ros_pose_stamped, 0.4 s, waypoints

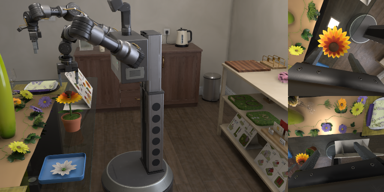R 621 -160 434, 0 0 -100, 0 -100 0, 110. L 443 183 298, 1 0 -100, -99 -11 -1, 82. Base. Camera 460 1817 833, -26 -89 -37, -96 28 -1
right_pose: {position: {x: 0.6214, y: -0.1598, z: 0.4344}, orientation: {x: 1.000, y: 0.000, z: -0.001, w: 0.000}}
right_gripper: {position: 0.1100}
left_pose: {position: {x: 0.4426, y: 0.1829, z: 0.2976}, orientation: {x: -0.744, y: 0.668, z: -0.004, w: 0.003}}
left_gripper: {position: 0.0820}
base: {forward: 0.0000, left: 0.0000, turn_left: 0.000}

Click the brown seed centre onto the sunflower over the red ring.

right_pose: {position: {x: 0.6220, y: -0.1598, z: 0.4337}, orientation: {x: 1.000, y: 0.000, z: -0.001, w: 0.000}}
left_pose: {position: {x: 0.3878, y: 0.1593, z: 0.3476}, orientation: {x: -0.745, y: 0.668, z: -0.003, w: -0.001}}
left_gripper: {position: 0.1095}
